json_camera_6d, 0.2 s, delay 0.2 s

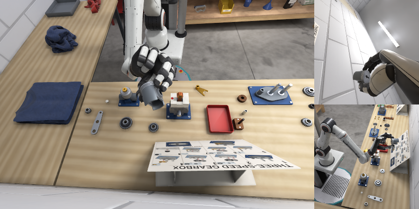R -14 -41 386, -7 67 -74, 72 -48 -51, 45, tips 22 31 177, 34 96 178, 9 99 178, -14 61 80, -31 60 73. Camera 721, -8 -49 -87
{"arm": {"position": [-0.014, -0.041, 0.386], "rotation": [0.694, 0.566, 0.444, 0.716, -0.479, -0.508], "gripper": 0.045, "thumb": [0.022, 0.031, 0.177], "index": [0.034, 0.096, 0.178], "middle": [0.009, 0.099, 0.178], "ring": [-0.014, 0.061, 0.080], "little": [-0.031, 0.060, 0.073]}}

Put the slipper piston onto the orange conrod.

{"arm": {"position": [-0.007, -0.049, 0.390], "rotation": [0.690, 0.524, 0.499, 0.723, -0.524, -0.449], "gripper": 0.031, "thumb": [0.023, 0.051, 0.173], "index": [0.033, 0.087, 0.176], "middle": [0.009, 0.089, 0.175], "ring": [-0.014, 0.062, 0.079], "little": [-0.031, 0.059, 0.073]}}
